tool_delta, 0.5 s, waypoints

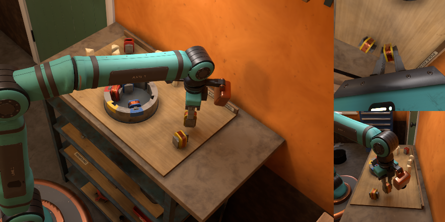R 132 1088 939, 0 100 0, 6 0 100, 24. Camera 1197, 4 76 65, 100 -5 0

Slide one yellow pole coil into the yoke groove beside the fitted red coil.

R585522454500500415476
